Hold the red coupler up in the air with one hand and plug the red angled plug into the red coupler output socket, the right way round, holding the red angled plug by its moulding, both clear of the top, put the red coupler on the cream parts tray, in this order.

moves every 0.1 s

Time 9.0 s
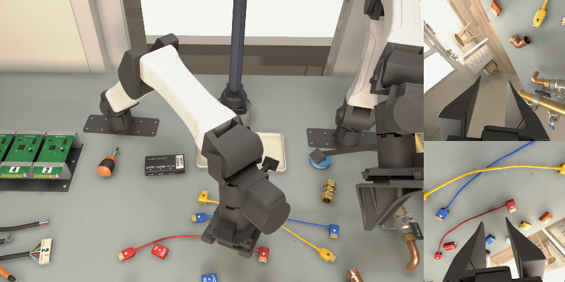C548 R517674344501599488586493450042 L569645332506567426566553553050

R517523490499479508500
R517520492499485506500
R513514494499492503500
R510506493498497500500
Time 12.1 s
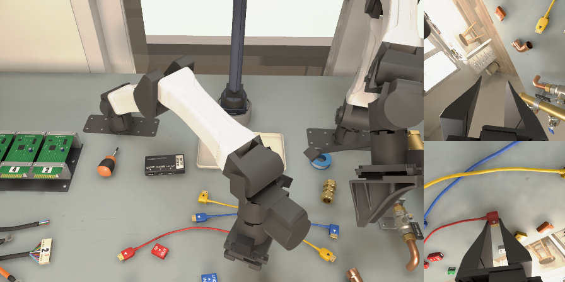C548 R522680341498599486584494446019 L565645334501563422564559549047

R483461522502524487500 L446490530482505520500
R477472531505528488500 L443492533484506522497
R471478538508530490500 L442493535485507523500
R468480544510531492491 L443491535486507525500
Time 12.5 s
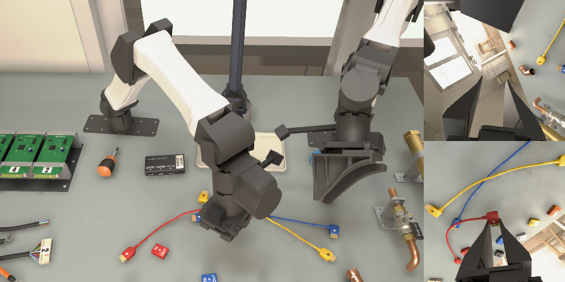C548 R513671351502600490570492429018 L548645346482551416557575533044

R466480548511530493491 L444488534487508526500
R464478551511530494491 L445485534489509528497
R461478553512530495500 L443487535491510529500
R459479551512530496500 L440491537493511530500
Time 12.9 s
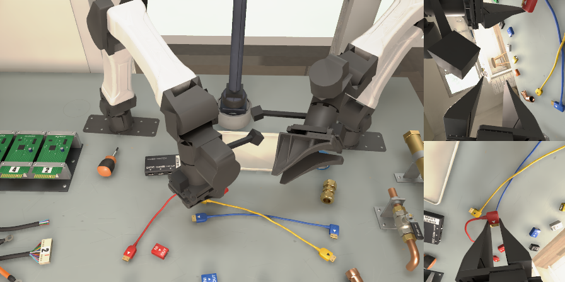C548 R501667366504600500549498413018 L530646359461539416544587520041

R463482545510525497500 L441491539495512530500
R469486536508519498500 L443491539497513530496
R481492522505510498500 L444490543499514529500
R491497510502504499500 L445491546500516528500
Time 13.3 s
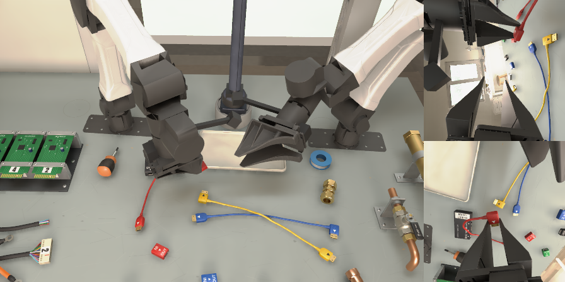C548 R490663377506600506532504405018 L513649373441528425529595513037

L451503546502516520500
L462515539504515511500
R500500502 L478516526503510504500
L491512513502505500500
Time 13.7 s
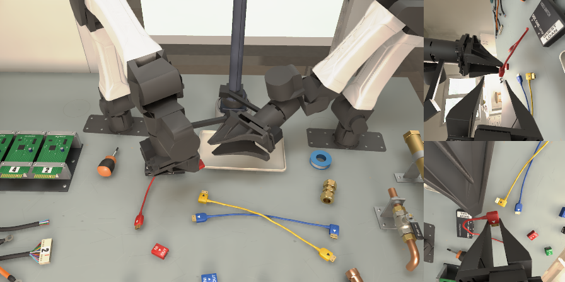C548 R489663377506600506531504405018 L501655385428525435522597513037

L498505506501502500500
hold
hold
L496498499498501502500
L492495495496501503500
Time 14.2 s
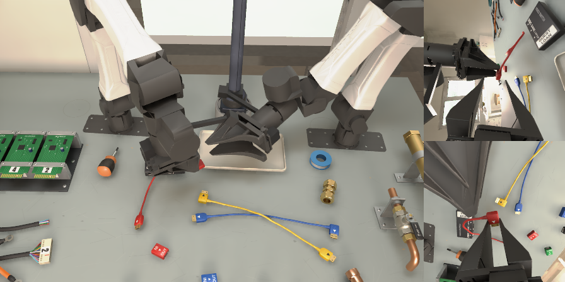C548 R489663377506600506531504405018 L499656386427525437523597513037

L489498490
L488502488495501503494
L488504485496500502500
L486504485497500502493
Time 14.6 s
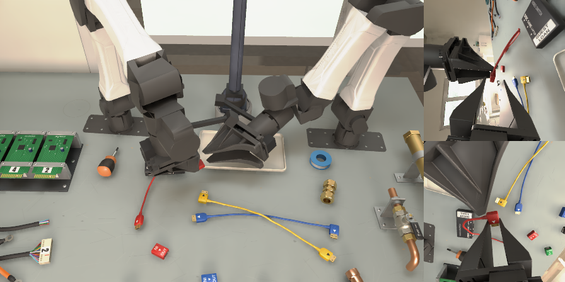C548 R489663377506600506531504405018 L498661383428526436525596511026

L485500486498501502500
L484497486498501503500
L486496488499500502500
L489496488
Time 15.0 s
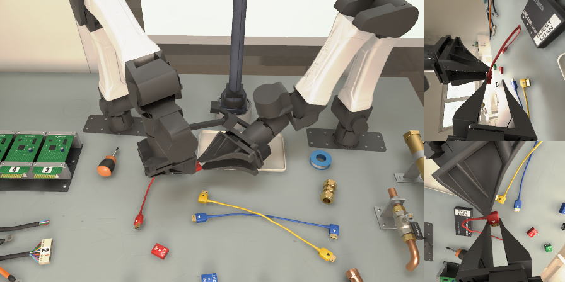C548 R488663376504600505530504405018 L495664380428527436526596512026

L492496490499499501500
hold
hold
L495495493498499501480
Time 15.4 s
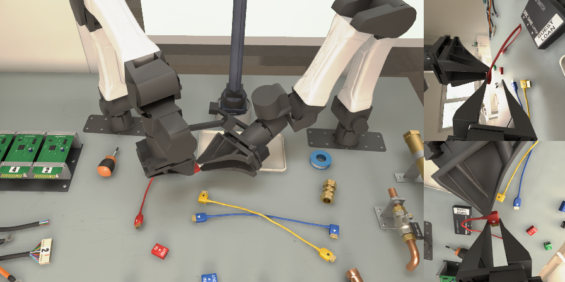C548 R487663376503600504530503405018 L494664380428527437526596512026

hold
hold
hold
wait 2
L505503498500499498500
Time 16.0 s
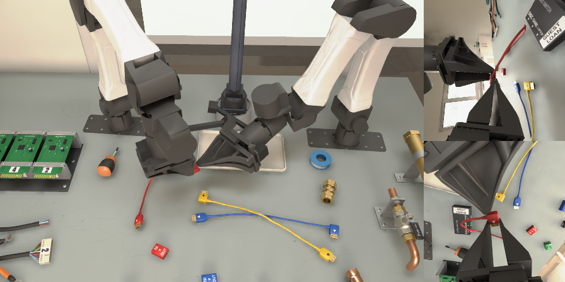C548 R487663376502600504530503405018 L494662379427525437524596511002

L511504502500500498528
L514503503
L512497502
L507492500
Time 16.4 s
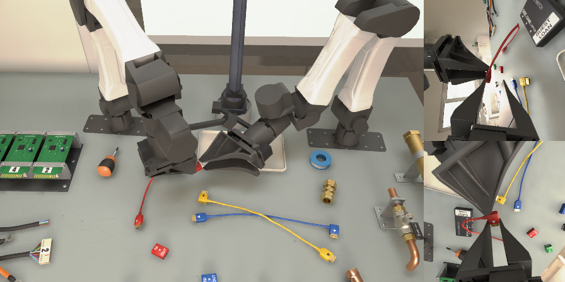C548 R488663376505600506531504405018 L496663380427526437525596511030

L503495499499500501500
hold
hold
hold
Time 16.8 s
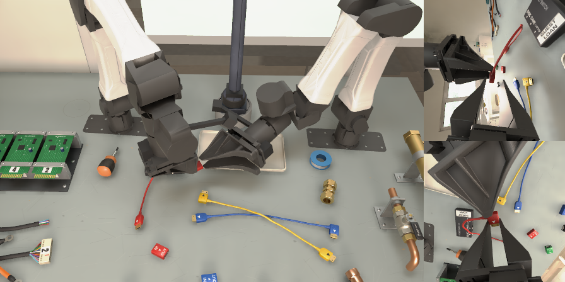C548 R489663377506600506531504405018 L496662380427525437524596511030

L495499496499501502500
L488496494499502504500
L485496491
L485495490499502504494
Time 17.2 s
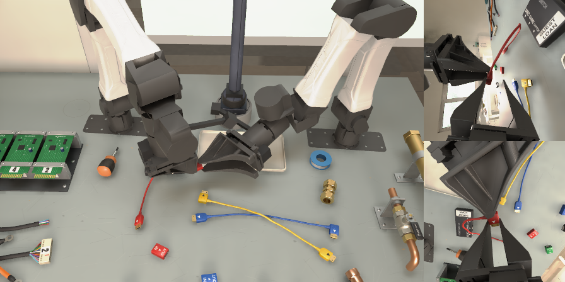C548 R489663377505600506531504405018 L495663379427525437524596511026

L488492491499501504500
L493497494499500501500
hold
L496497497
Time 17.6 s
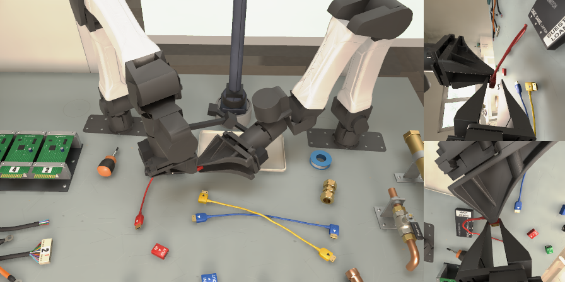C548 R489663377505600506531504405018 L493662378426524437522597511024

L496497497499500501483
hold
hold
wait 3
R503499503501500498516
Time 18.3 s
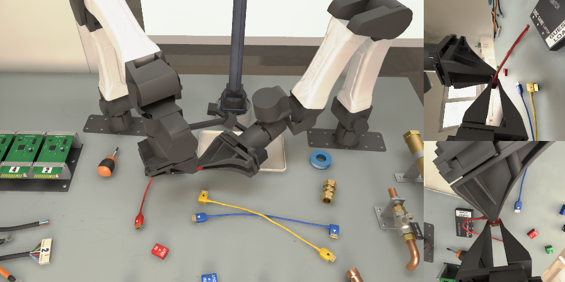C548 R489663377505600506531504405018 L493662377426523437522597511009

hold
hold
hold
R496496503500497499500
R484491502499493501500
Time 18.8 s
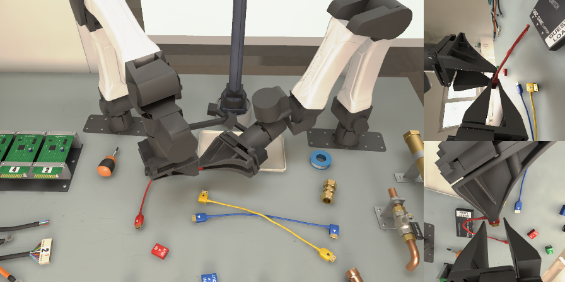C548 R489663377506600506531504405034 L493662377426524437522597511009

R475486499498488500500
R469481495497485497500
R473483487495480494503
R484493480493475492500
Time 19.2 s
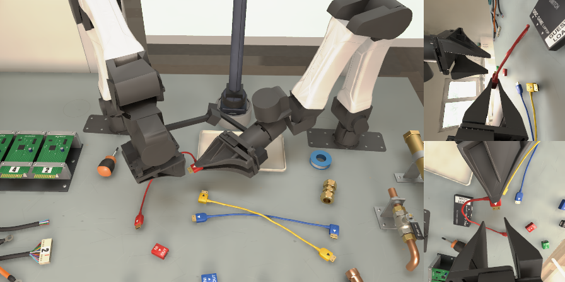C548 R480660374506600506540503408037 L493662377426524437522597511009

R494502478491471491500
R499508478491468491500
R500511478491468491500
R500509479491468491500
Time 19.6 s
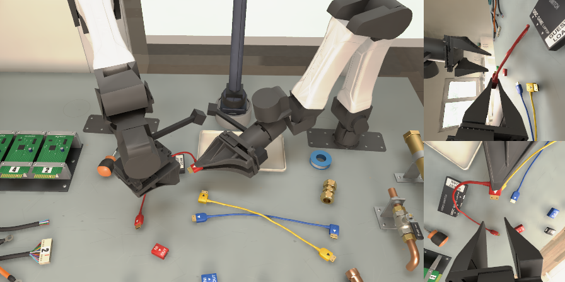C548 R478663370511599503561495421037 L493662377426524437522597511009

R499507480490469491500
R499505480489469492500
R500506480489469492500
R500506479488469493500
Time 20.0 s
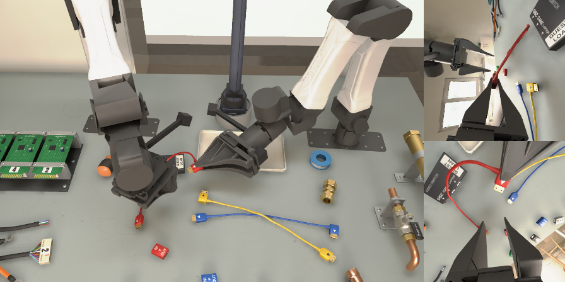C548 R477665366517599499579486440037 L493662377426524437522597511009

R500506478488469493500
R500506478488469493500
R499506478487470494500
R499507478487470494500
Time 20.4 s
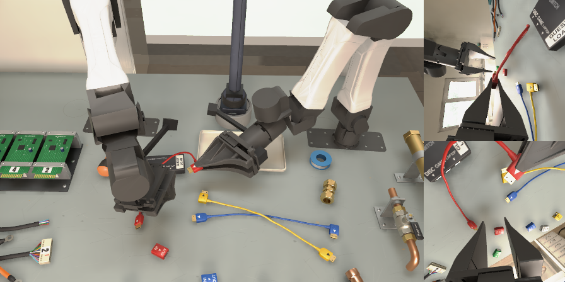C548 R476667362522598496591478464037 L493662377426524437522597511009

R498507479487470495500
R499508479486470495500
R499508479486470495503
R499508479485470495500
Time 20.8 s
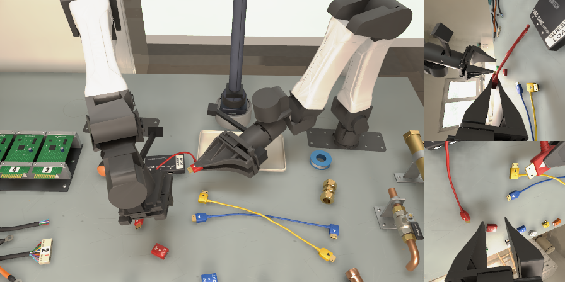C548 R475669358526596492596473490040 L493662377426524437522597511009

R498510481486470496500
R497514485488470496500
R497513487488470497500
R498509484487471497500
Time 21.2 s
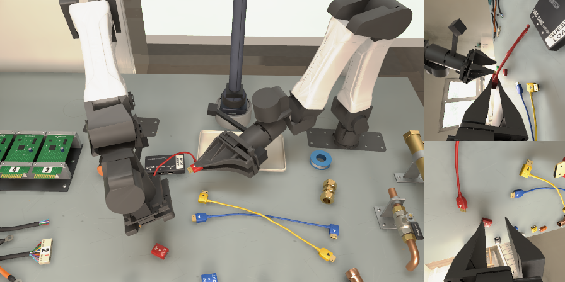C548 R474671354531594488594471517040 L493662377426524437522597511009

R499505483486471498500
R499503482485471498500
R499502482484471498500
R498498482482472498500
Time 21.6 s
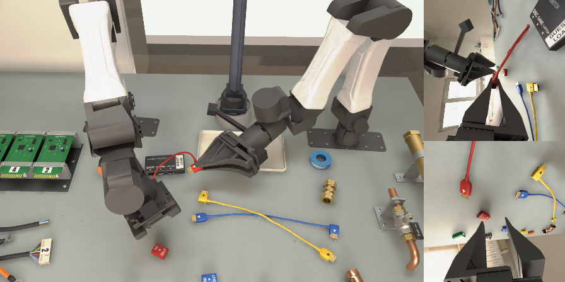C548 R474671351535592484587474543040 L493662377426524437522597511009

R498498482481472498500
R498500481480472499500
R498502482480472499500
R499503482479472499500
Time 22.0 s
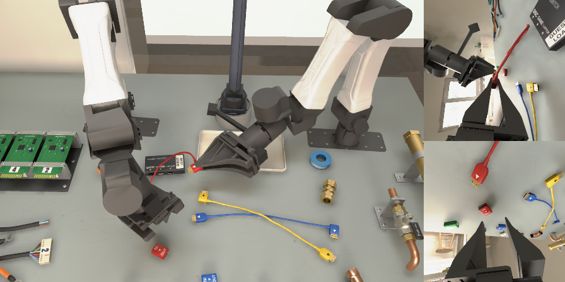C548 R473673347539590481574482565040 L493662377426524437522597511009

R499504482479473499500
R499504483480474500500
R498504486483478500500
R498502490488484500500
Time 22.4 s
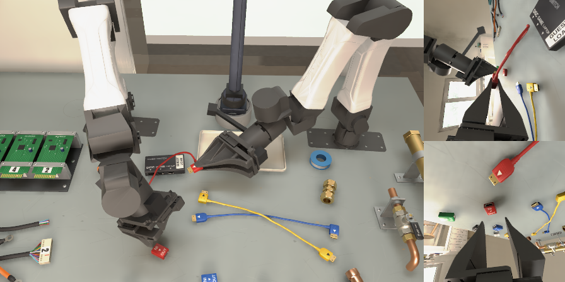C548 R472676344543588478558492581040 L493662377426524437522597511009

R498501495493491499500
R498501499497496499500
R499501502500499499500
hold
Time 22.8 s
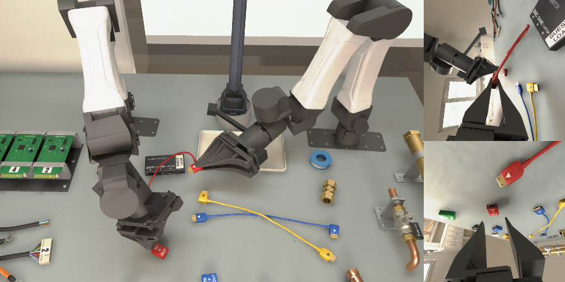C548 R471677344543587477555495583040 L493662377426524437522597511009

hold
R501507502501501498500
R502514502503501498500
R501518502
R501521501503502497500
R501523500503502497500
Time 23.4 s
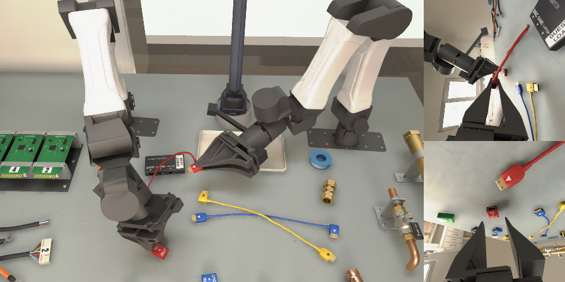C548 R472679344543587478555494583040 L493662377426524437522597511009

R502523500503502497497
R503522501503501498500
R503522502504501498500
R502520504504501498500
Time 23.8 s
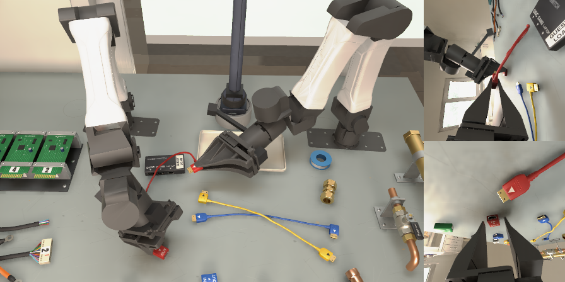C548 R471684344544588479556492583037 L493662377426524437522597511009

R501517504504501498500
R501511504503501499500
R500507503
R500506503
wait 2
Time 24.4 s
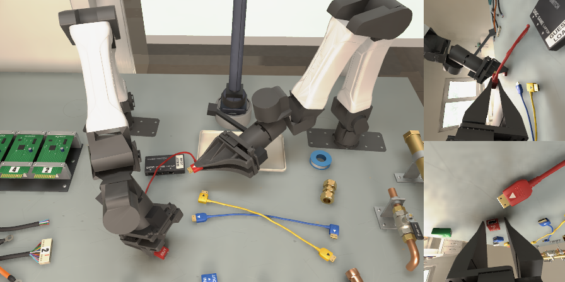C548 R472686344544588480556491582037 L493662377426524437522597511009

R501507501503501501495
R502508499503501502500
R503506498503500502500
R502505497502500501500
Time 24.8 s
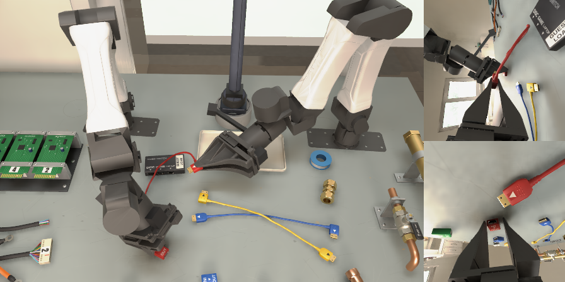C548 R472686344543588481556490582032 L493662377426523437522597511009

R501505497501500501500
hold
hold
R501505497500500501482
hold
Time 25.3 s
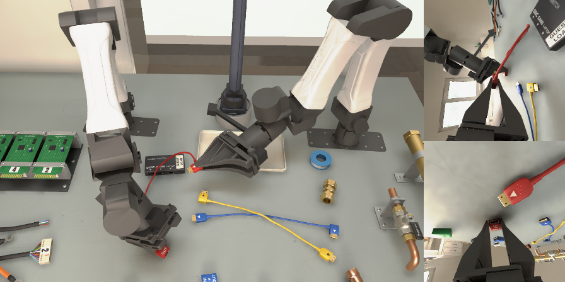C548 R472686344543588481556490582021 L493662377426523437522597511009

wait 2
R500498501502499501500
R498486508504498501500
R498474513504494501490
R498464515503488499500
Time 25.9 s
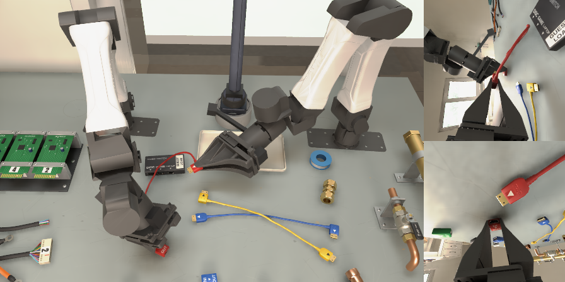C548 R472684345543589484555489583021 L493662377426523437522597511009

R499461516500482497500
R501464516498475495500
R501472521497471493500
R499482528499469492500
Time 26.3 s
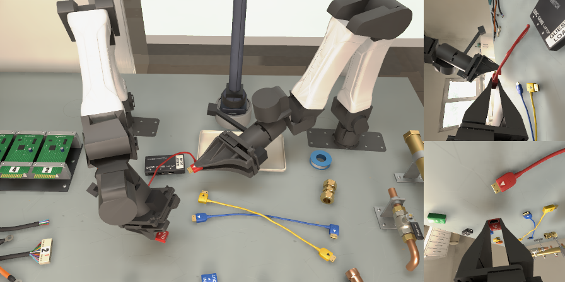C548 R471677348545589490544488589021 L493662377426523437522597511009

R498487533500468492500
R499486534499468490500
R500485535498468489500
R501484535497469487500
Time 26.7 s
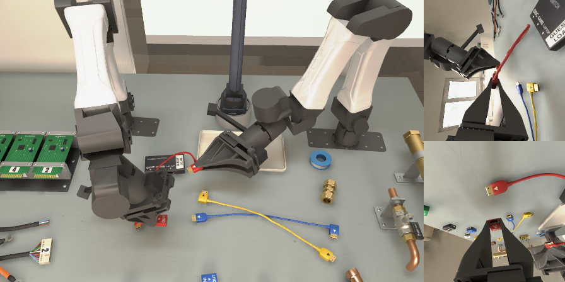C548 R470674355552586504514487598021 L493662377426523437522597511009

R501483534497470486500
R502483532496471484500
R502484531495473483500
R502484531494475482500
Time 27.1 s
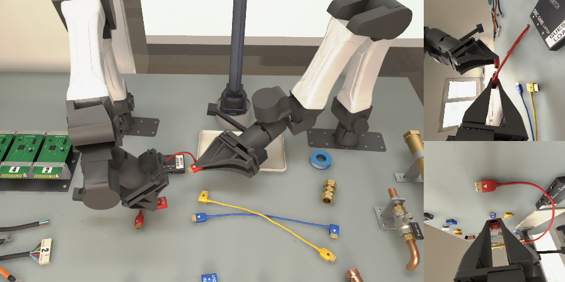C548 R469671363558580515488490599021 L493662377426523437522597511009

R503485528494479483500
R503485524495484485500
R508488518496490488500
R516491513497497493500
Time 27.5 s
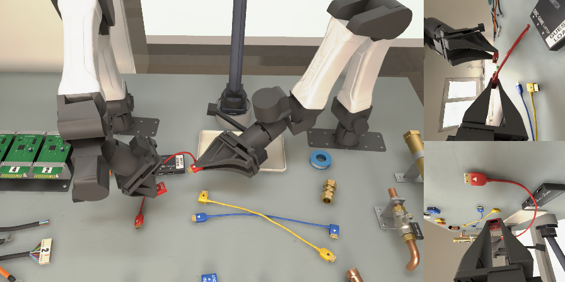C548 R469668369564574522472496596021 L493662377426523437522597511009

R521492510
R522493508
R519494505499500498500
R511497502499500499500
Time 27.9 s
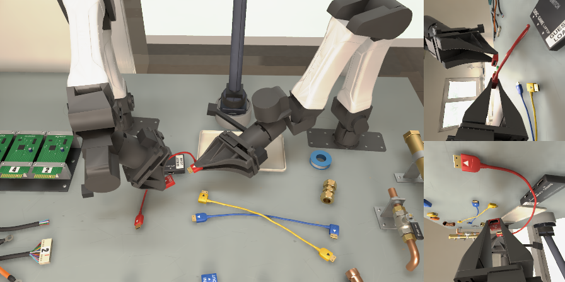C548 R474667372565573523469498595021 L493662377426523437522597511009

R506499501
hold
hold
hold
R506498504503502499500 L498500499499501499500
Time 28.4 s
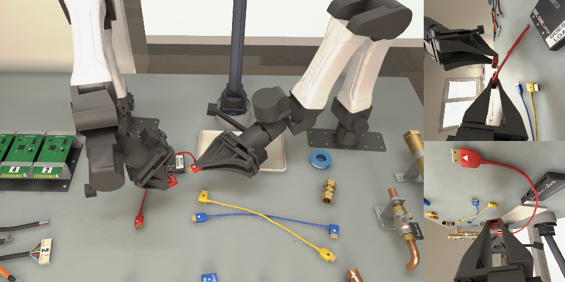C548 R475667372565573523469498595021 L493662377426523437522597511009

R510497506505503498500 L497500500499502499500
R513496508506503498500 L497500501498503499500
R514496509506503498500 L497500501
R514496509506502497500 L497500501498503498500
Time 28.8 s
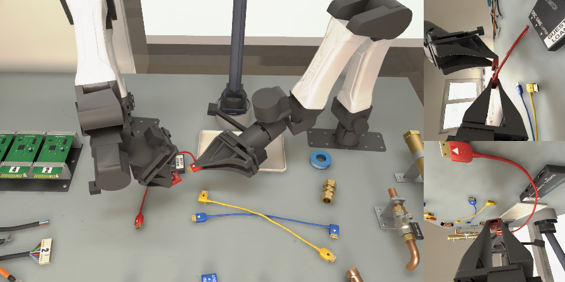C548 R477666374565572525470494595021 L493662378425524438523597510009

R514496509505502497500
R514496509505502498500 L497500500
R513497509504501498500
R510498506503500498500
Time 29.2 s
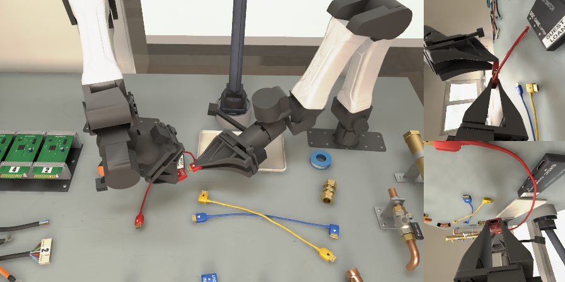C548 R480666376565571528470490595021 L492662378425524439523597509009

R505498503501500498500 L498499498
R503499501 L498499497500500500500
hold
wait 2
R504499499495495497500 L498500498498501499500
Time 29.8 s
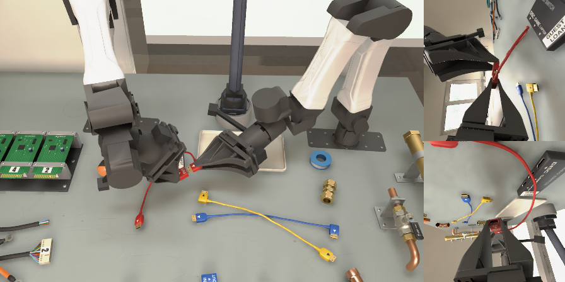C548 R480666376565571528470490595021 L492662378425524439523597509009

R506499497491490495500 L498501498497501498500
R507500496490488494500 L498501498496501497500
R508500497490489495500
R507500499494493496500
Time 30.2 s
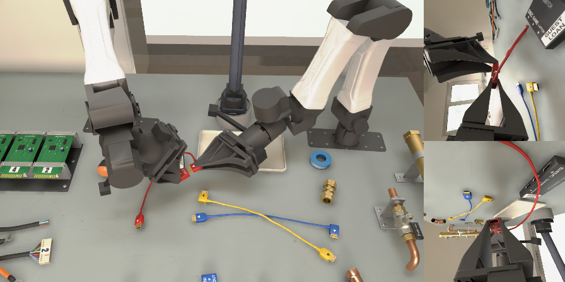C548 R481666376565571528462497593021 L493662378425524439525597506009

R505500501498496498500 L497500498499500499500
L497500498500500500500
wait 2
R500499503504505500500 L498499497501499501500
R497499503508509502500 L498498496502499502500
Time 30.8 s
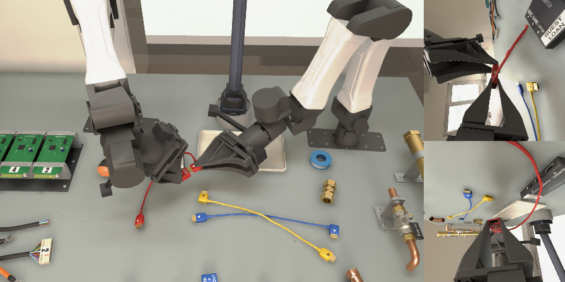C548 R481666376565571529461498592021 L493662378425524439525597506009

R496498504509511502500 L498497496503499502500
R497498503508510502500
R499498502 L498498497
R501499501503504500500
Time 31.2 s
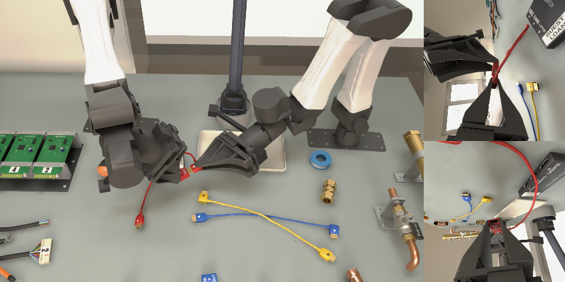C548 R480666376565571528468493594021 L493662378425524438524597507009

R501499501501502499500 L498498499501500501500
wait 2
R503498500500500497500 L497498499502500502500
R504497500500499496500 L497498499503499503500
R505497500 L497497499
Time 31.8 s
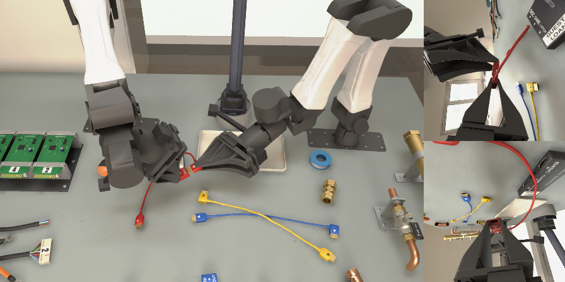C548 R480666376565570528469491595021 L493662378425524438524597508009

R505496500499499496500 L497497499503499503500
R504497500
R502498500500500498500 L497498499501500501500
L497498499501500501500
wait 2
R507496500499500497500 L496499501501501500500
R511494499499500495500 L496499503
R518490501500500492500 L494500503501502499500
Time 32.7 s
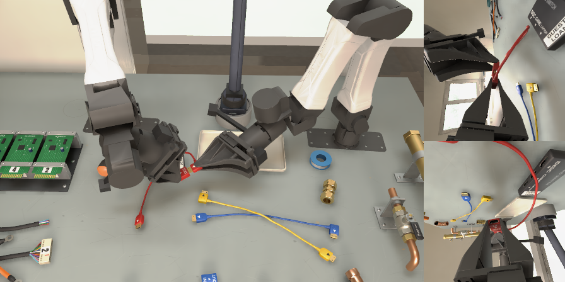C548 R481666376566570528468492594021 L492662378425524439523597509009

R525484503501500488500 L492501501500501498500
R536473511504499482500 L491502498500500497500
R549462519508499475500 L489503495
R560450525511498467500 L488503495500500497500
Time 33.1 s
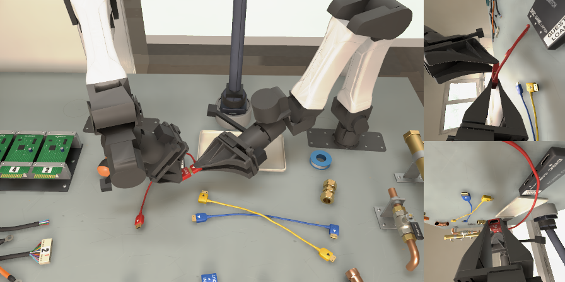C548 R482665377566570529468491594021 L492663378425525438524597509009

R568439529513498460500 L486502495
R570436530513498458500
R570435529513499457500
R569435528
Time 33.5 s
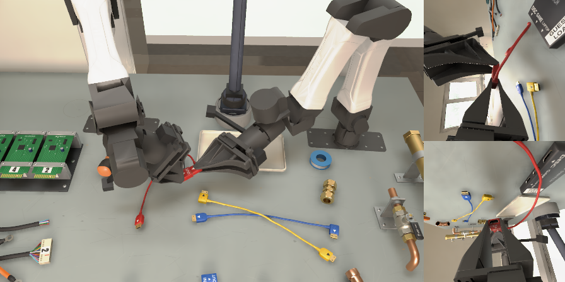C548 R483665378566568531467489594021 L492663377426525437524597509009

L486501498501502498500
hold
R568436528
R566438527512498459500 L487501500
R555451523510498465500 L492500501501502499500
R542466518508499473500 L498499502501501500500
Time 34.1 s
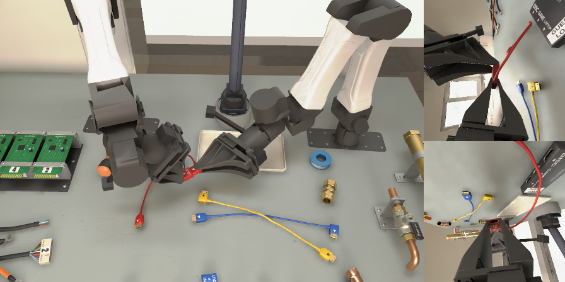C548 R483665378566569530469489594021 L492663377427525437524597509009

R529477513507498481500 L503499503501500500500
R515487509505498489500 L507500503
R500497506505499498500 L509501504
R487507502503499506500 L509502503501499499500
